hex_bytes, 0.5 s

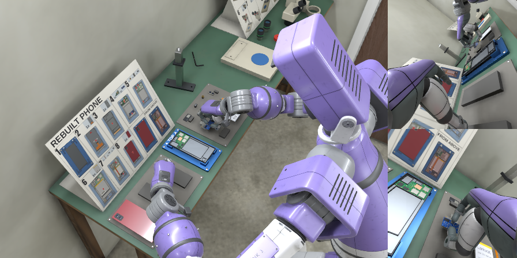R 63 1128 894, -2 100 2, -78 -2 62, 5, tips 18 32 107, 18 60 108, 6 45 64, -10 42 58. L -98 1100 665, -26 84 47, -18 44 -88, 55, tips 15 1 125, 15 -94 126, 6 -44 74, -10 -40 66. Base. Camera 1159, 0 79 61, 100 0 0

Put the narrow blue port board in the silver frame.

BDF5588108077FD72CFFF8008008008008008008008008008008008008008008008008008006C9800800800800800800800800800800800800800800800
